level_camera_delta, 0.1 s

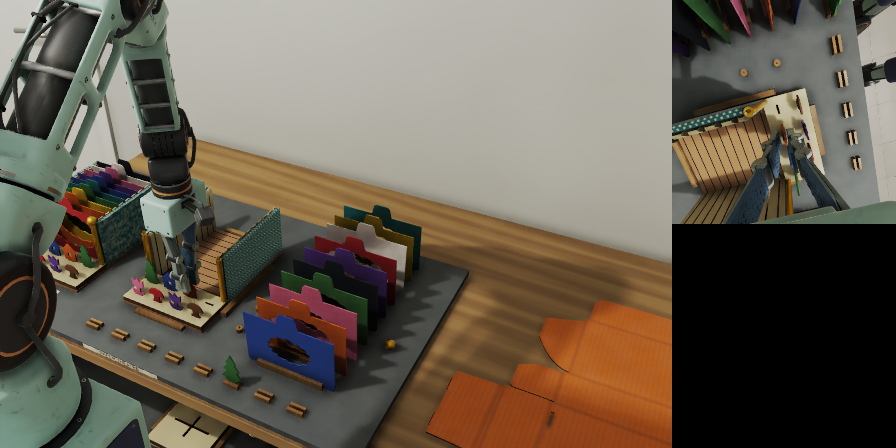R -265 748 932, 0 100 0, -47 0 -88, 13. Base. Camera 1620, 0 56 83, 100 0 0

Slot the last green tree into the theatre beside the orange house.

R502468495500500500507 B500500500
